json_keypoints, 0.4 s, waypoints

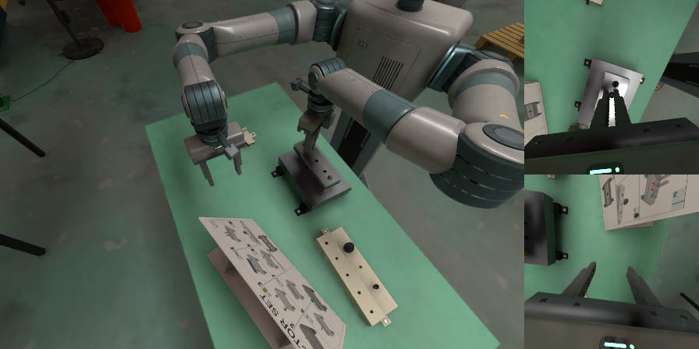R 658 -130 183, 0 0 -100, 93 -36 0, 72. L 389 -24 146, 0 0 -100, -100 -9 0, 10. Base. Camera 843 190 741, -39 -37 -84, -67 74 -1
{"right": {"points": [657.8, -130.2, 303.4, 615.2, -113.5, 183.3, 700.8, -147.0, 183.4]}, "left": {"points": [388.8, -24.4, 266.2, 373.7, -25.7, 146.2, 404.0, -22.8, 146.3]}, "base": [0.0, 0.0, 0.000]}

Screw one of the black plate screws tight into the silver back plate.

{"right": {"points": [657.8, -130.0, 303.3, 615.3, -113.3, 183.2, 700.9, -146.7, 183.4]}, "left": {"points": [389.6, -24.2, 267.5, 368.6, -26.6, 147.7, 408.8, -22.5, 147.3]}, "base": [0.1, 0.2, 0.000]}
